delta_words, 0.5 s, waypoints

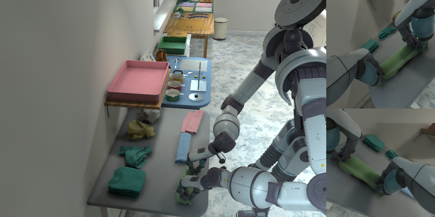R 155 1114 1060, -10 99 4, -97 -10 20, 0, tips 22 45 155, 30 65 156, 6 62 155. L 111 1116 894, -10 99 2, 90 10 -43, 0, tips 21 -48 154, 30 -68 156, 6 -69 154. Base. Camera 1892, -1 56 83, 100 1 0

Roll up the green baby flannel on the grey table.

R left 5 up 28 away 2 tipnear 1 ccw 3 tipright 2 open 1t501514496i499489496m500497499 L left 4 up 28 away 1 tipnear 1 tipright 3 close 1t502489497i499511496m500500500 B500500500
